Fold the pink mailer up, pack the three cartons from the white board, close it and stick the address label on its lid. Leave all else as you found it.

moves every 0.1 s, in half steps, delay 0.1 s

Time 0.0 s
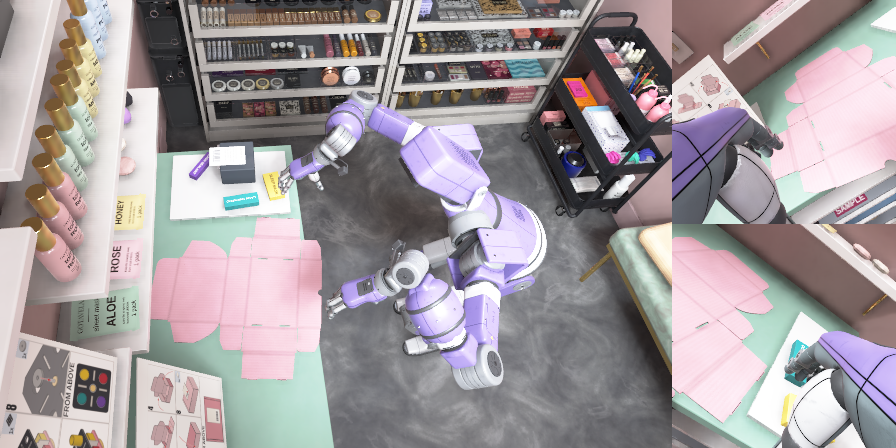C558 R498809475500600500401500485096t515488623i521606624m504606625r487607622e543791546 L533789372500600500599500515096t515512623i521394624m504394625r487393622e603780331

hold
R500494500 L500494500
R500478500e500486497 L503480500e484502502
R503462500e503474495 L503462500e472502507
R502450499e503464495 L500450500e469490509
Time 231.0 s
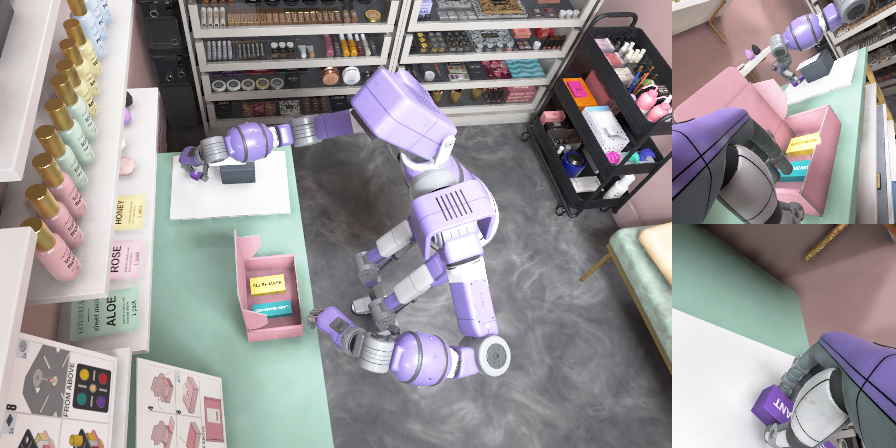C558 R411834505508598521407500537026t515526625i521569626m504566626r487564622e499791518 L517801362482597518568526431030t515475624i521431625m504430625r487430622e609783340

Ri500491499m500501499
Rt500503499i500497499m500498499
Rt501508498i500495499m500496500
Rt501513497i500493498m500495499r500499500
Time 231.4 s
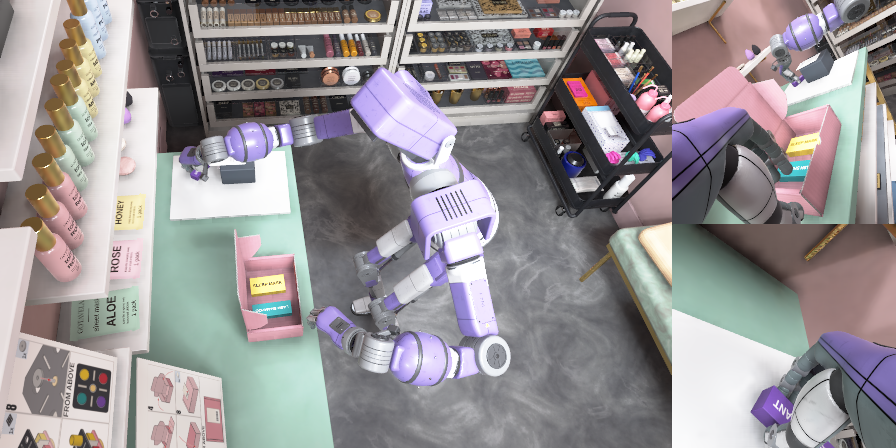C558 R411834505508598521407500537025t515526625i521567626m504565625r488565621e499791518 L517801362482597518568526431030t515475624i521431625m504430625r487430622e609783340

Rt501515497i500491498
Rt501514497
Rt501513497r500498500
Rm500495498
hold
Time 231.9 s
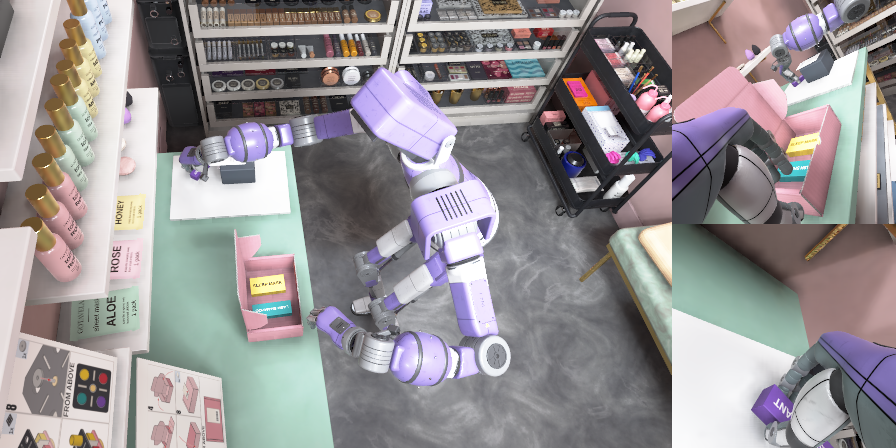C558 R411834505508598521407500537023t515528625i521567626m504565626r487564622e499791518 L517801362482597518567526431030t515476624i521431625m504430625r487430622e609783340

hold
R490484497
R479462496
R479438496
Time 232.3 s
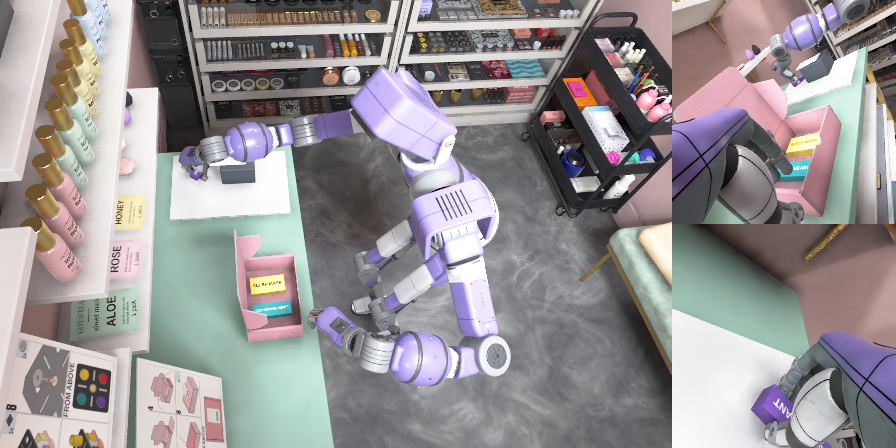C558 R410833505508598521407500537023t516528625i521566626m504565625r487564622e498790517 L517801362482597518568525431030t515475624i521431625m504430625r487430622e609783340

R489426499t499511497i499492498r500498499
R504412502t499509498i499493498m501496499
R521412501500496500500
R547434475502476499500t500510497r500499500e512502541
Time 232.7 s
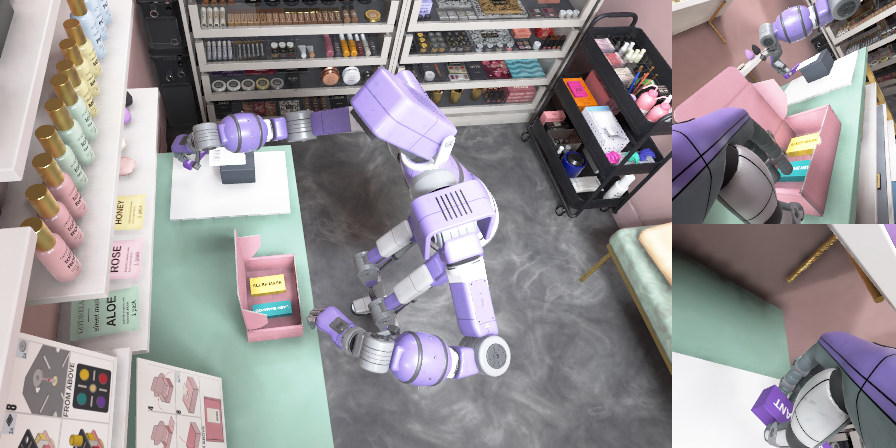C558 R408817505508598520407500537023t515527625i521566626m504565625r487563621e495784517 L517801362482597518567526431030t515475624i521431625m504430625r487430622e609783340

R574464446502454499500t500512497e530522553
R590480431502440499500t500514496i500493498e537530553
R595484424499436498500e537526547
R597494423499434498500m500496498
